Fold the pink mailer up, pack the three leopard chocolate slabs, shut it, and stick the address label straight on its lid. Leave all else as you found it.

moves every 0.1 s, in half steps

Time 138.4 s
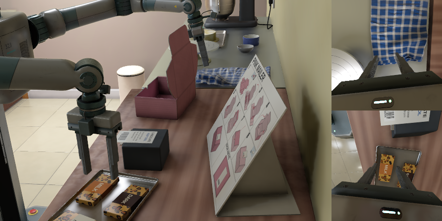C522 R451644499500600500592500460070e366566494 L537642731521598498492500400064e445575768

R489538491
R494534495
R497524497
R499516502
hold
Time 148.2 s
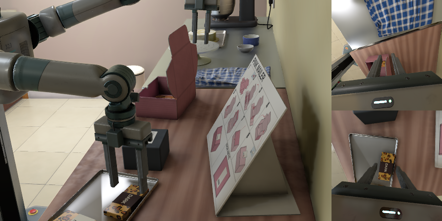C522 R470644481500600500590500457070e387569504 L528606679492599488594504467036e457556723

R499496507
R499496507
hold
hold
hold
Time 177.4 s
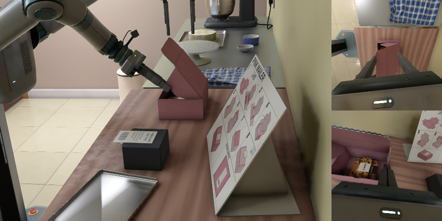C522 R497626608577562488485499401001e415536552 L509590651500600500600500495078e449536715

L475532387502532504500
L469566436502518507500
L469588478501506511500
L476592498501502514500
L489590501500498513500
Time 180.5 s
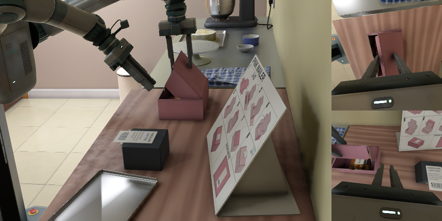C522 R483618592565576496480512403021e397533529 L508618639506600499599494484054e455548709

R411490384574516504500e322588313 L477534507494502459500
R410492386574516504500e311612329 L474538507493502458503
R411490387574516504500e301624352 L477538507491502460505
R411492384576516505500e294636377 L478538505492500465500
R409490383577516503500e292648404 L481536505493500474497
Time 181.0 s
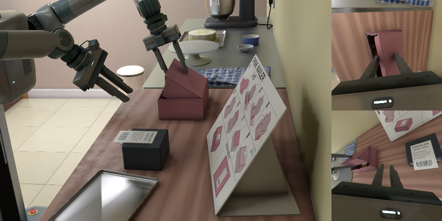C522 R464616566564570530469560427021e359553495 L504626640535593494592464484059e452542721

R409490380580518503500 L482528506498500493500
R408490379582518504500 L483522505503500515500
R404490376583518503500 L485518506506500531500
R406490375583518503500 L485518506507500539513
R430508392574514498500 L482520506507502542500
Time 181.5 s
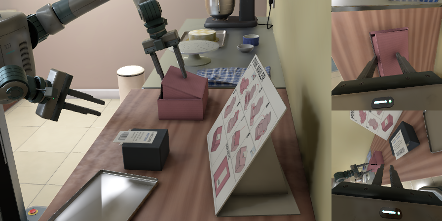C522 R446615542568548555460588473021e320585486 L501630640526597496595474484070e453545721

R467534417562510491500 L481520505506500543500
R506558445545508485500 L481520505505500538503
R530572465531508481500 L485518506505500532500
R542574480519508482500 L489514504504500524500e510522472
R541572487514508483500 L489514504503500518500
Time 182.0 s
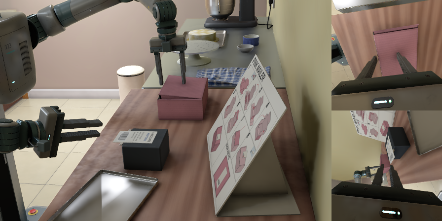C522 R448627532574524563469595501021e313591487 L499633641504600500599496484074e456551716

R530552491507506488500e552482493 L490520502
Re534492496 L492526504
R507508498501502496500 L495522503
hold
hold
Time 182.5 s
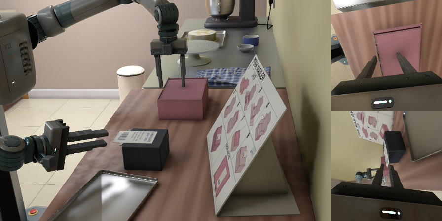C522 R451632531577519561473596504021e319589486 L498636641502600500599498484074e457553715

hold
L495510503501502506500
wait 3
L495510503501500506500
hold
R499496504
hold
hold
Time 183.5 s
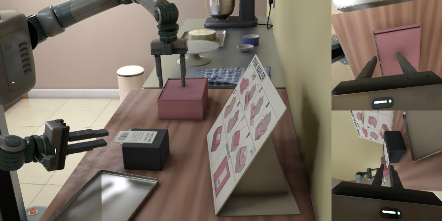C522 R451632531577519562473596504021e319589486 L499636641502600500599498483074e457553715

hold
R513500513 L495466503
R527502524501500498500 L495430503
R538506533e556488494 L496424502
R541506536e558494498 L496444502e493486492
R535506533501500498500e551502497 Le498492490
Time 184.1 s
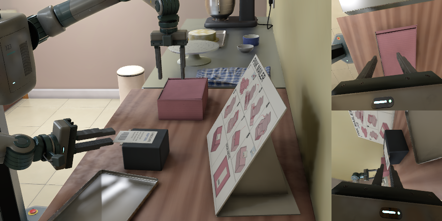C522 R456633535577518562474596504021e326588485 L498627641500600500599500483074e455550715

R530504527
R519504518
hold
hold
hold
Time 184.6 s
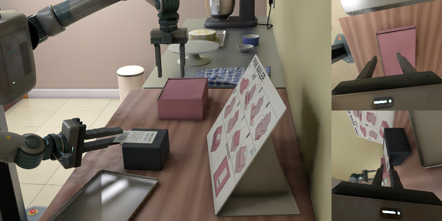C522 R460634538577517562474596505021e331588485 L498626641500600500599500483074e455549714

hold
R499496502498500499478
hold
hold
hold
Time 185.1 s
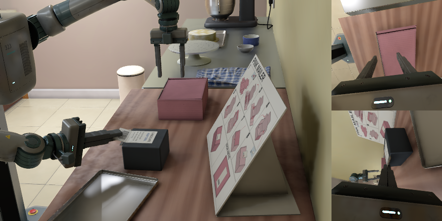C522 R460634538577517562475597505000e331588485 L498626641500600500599500483074e455549714

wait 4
L500498503
hold
hold
L499500504
hold
hold
R492488504 L542492508493500497500
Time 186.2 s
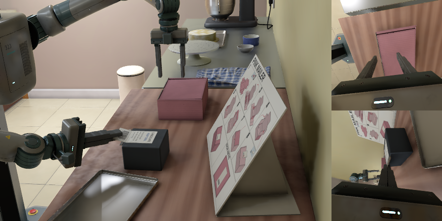C522 R460634538577517562475597505000e331588485 L498626641500600500599500483074e455549714

R483472505 L585486512487498494460
R471444507 L623480517482498491460
R466420516 L629480519482498491460
R490420551e482500501 L595486515486498491467e511530480
R521436592 L555492511e507518485
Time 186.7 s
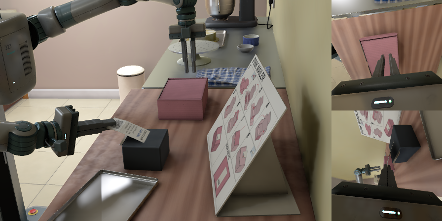C522 R456624540577517562475597504000e323588486 L518623643504599490599495485000e457555713

R549452624 Le502506491
R565460640
R569470643 L500498503498500499500
R571482645 L499496502
R574492644500498500500
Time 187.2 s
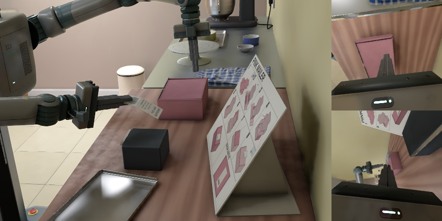C522 R468617566577518562475597504000e342587486 L521623644505599489599493485000e457555713

R575494646
R576496644
R576496644
R576496644500498500500
R576494644
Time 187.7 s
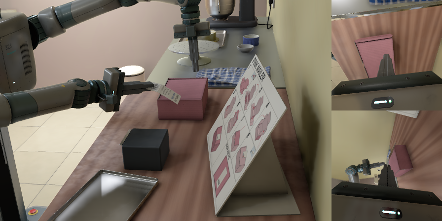C522 R484616594576518563474597504000e371594494 L521623644505599489599493485000e457555713

R576494644
R572498646
R558512647
R540526641501500498500
R521524604
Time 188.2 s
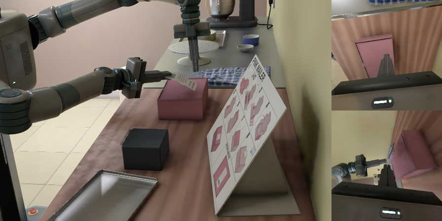C522 R497617619575518564474596503000e398600510 L521623644505599489599493485000e457555713

hold
R500504523
R497500507500500500500
hold
R497498503
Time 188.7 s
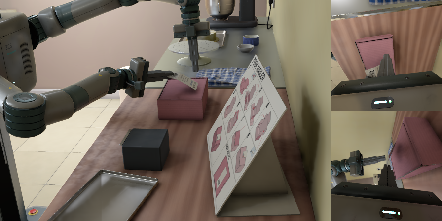C522 R498620629575517564475597504000e403604515 L521623644505599489599493485000e457555713

R499502502
R499518502
R497536500 L497500495
R494546501 L493508464
R493544499 L488522429
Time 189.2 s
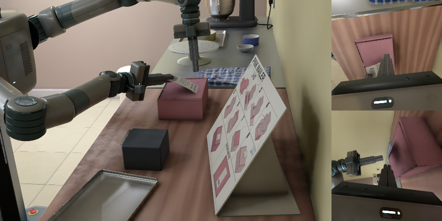C522 R498624630575517564474597504000e402608515 L521623643505599488599493485000e458555712

R492540501 L484540405
R492532501 L484554402
R493522502 L487552430
L492544462
L494532488
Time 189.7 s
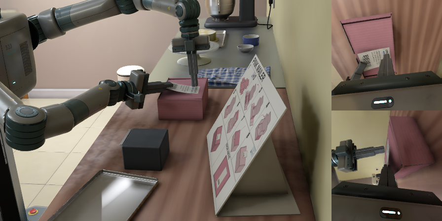C522 R497631629575517564474597504000e401614516 L519632627505599489599493485000e459561699

R497500503 L496526499
L496516502
R497498500500500500510
R497494500
R497492500
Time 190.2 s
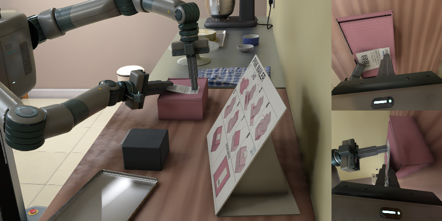C522 R497631630575517564474597504010e401614516 L519635626506599489599493485000e459562699

R499492502
R496492499
R483492486
R467486471499502502530
R454470445491514508500
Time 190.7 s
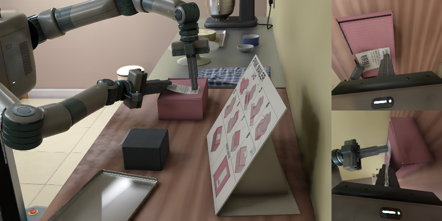C522 R496630629575517563474597504010e399613514 L519635626506599489599493485000e459562699

R448458422483528515500
R441468398479544516500
R438474383479556514500
R434486375478562511500 L500496503
R436490376480562509500e483474483 L495484503
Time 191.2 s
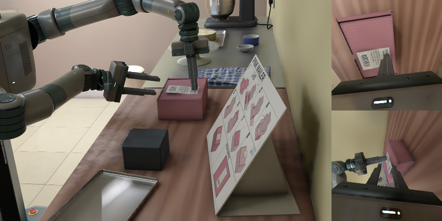C522 R484624609587530538467594501040e392601506 L519635626506599489599493485000e459562699

R452492410485546506500e493480492 L479476506
R470494448 L460470509
L442478512
L437492514
L451510509
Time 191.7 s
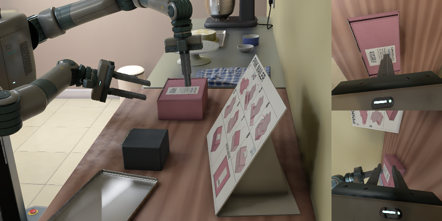C522 R478623597592534518465594502040e391598504 L512631627506599489599493485000e458557705

R499500502500502500500 L472522506e501502511
L487528503
L496528502
L496520502
L497510503
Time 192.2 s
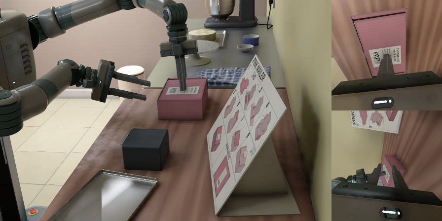C522 R478623597592534517465594502040e391598505 L508635628506599488599493485000e458557707

L497498503
L495484503
R500498503 L478476505
L460470509
L444478512
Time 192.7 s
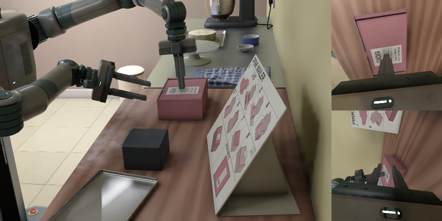C522 R479623597592535517464593502040e391598505 L507633628505599489599493485000e458555708

L443492510
L458510510
L478522505
L490528502
L496528502
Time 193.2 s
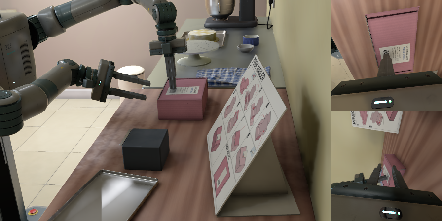C522 R479623597592535517465593502040e391598505 L499634629506599489599493485000e457554713

L496520502
hold
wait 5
R500500503
hold
hold
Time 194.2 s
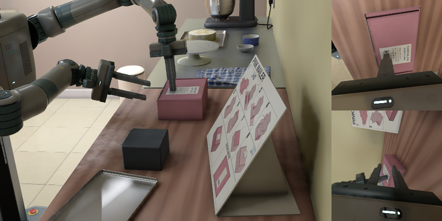C522 R478623597592534517465594502040e391599505 L499635629506599489599492485000e457555712

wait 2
L497474503
L497440507e490470500
R499498502 L498414532
L498410563500500500540
L498430601500500500540
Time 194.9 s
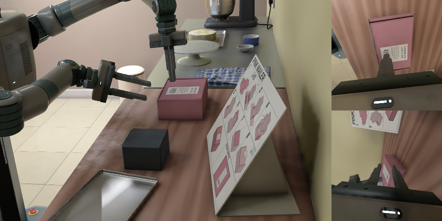C522 R479623597592534517465593502040e391599505 L499626633506599489599493485000e455549716

L499448628500500500540
L502460643500500500530
L501466648e470492620
L500466649e465496616
L500468644e463498606
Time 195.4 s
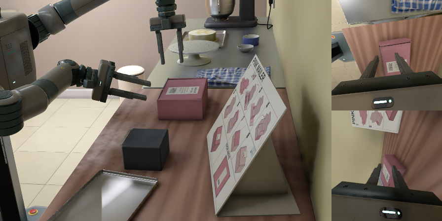C522 R479623597592535517465593502040e391599505 L500617659506599488599492485061e450546739

L497476606
L499486561
hold
hold
hold
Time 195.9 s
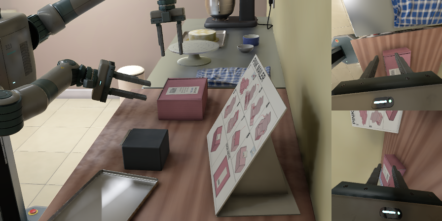C522 R479623597592535517465593502040e391599505 L500614672505599489599493485061e446546749

hold
hold
R497498500
hold
hold
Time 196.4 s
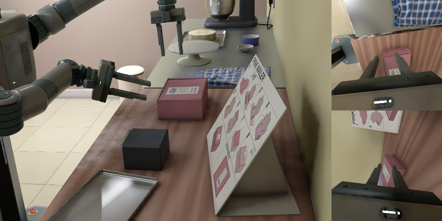C522 R479623597592535517465593502040e391599505 L500614672505599489599493485061e446546749

hold
hold
hold
hold
hold
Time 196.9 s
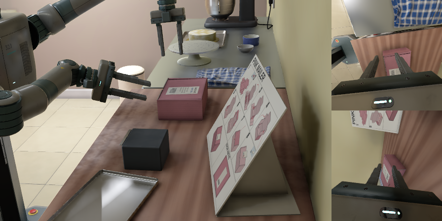C522 R479623597592535517465593502040e391599505 L500614672505599489599493485061e446546749

done
